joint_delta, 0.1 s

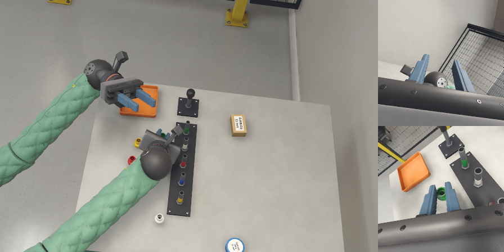R joints 59 -16 -40 46 -120 60 -26, 960 402 86, 16 77 -62, 90 -38 -23, 17. L joints 34 5 26 94 -89 72 -36, 895 375 295, 59 -73 36, -81 -48 35, 46. Torso joints 695. Camera 858 -326 1350, 12 51 -85, 99 -7 10

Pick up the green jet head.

R485513534529534515551483 L500500500499500500500500
